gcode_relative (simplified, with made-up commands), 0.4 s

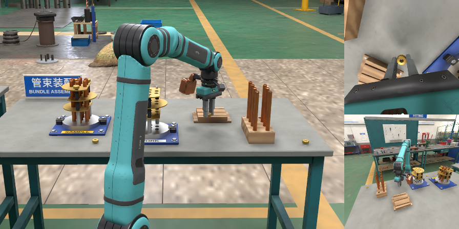R 481 -481 72, 0 0 -100, -41 91 0, 24. Base. Camera -1176 277 680, 89 -32 -32, -34 -94 0

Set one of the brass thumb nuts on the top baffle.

G91 G1 X16.8 Y60.9 Z66.6 A0.2 B-0.1 C10.1 S0.0
